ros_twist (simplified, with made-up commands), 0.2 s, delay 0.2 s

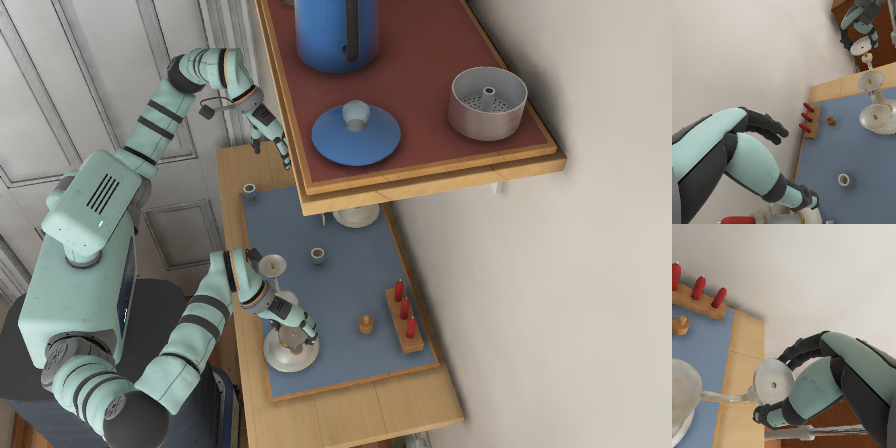R 493 -167 246, 0 1 -100, 91 -41 0, 53, tips 13 7 104, 20 73 105, 5 72 105. L 465 165 394, -1 0 -100, -82 57 0, 68, tips 13 1 104, 20 -79 105, 5 -79 105. Base. Camera 571 -737 1273, 1 63 -78, 100 -5 -3

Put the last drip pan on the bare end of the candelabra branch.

right_twist: {linear: {x: 0.001, y: -0.002, z: -0.005}, angular: {x: 0.01, y: 0.01, z: -0.02}}
right_gripper: {position: 0.049}
right_thumb: {thumb_x: 0.000, thumb_y: 0.000, thumb_z: 0.000}
right_index: {index_x: 0.000, index_y: 0.000, index_z: 0.000}
right_middle: {middle_x: 0.000, middle_y: 0.000, middle_z: 0.000}
left_twist: {linear: {x: 0.000, y: 0.003, z: 0.000}, angular: {x: 0.00, y: 0.00, z: 0.00}}
left_gripper: {position: 0.067}
left_thumb: {thumb_x: 0.000, thumb_y: 0.000, thumb_z: 0.000}
left_index: {index_x: 0.000, index_y: 0.000, index_z: 0.000}
left_middle: {middle_x: 0.000, middle_y: 0.000, middle_z: 0.000}
cmd_vel: {linear: {x: 0.000, y: 0.000}, angular: {z: 0.00}}
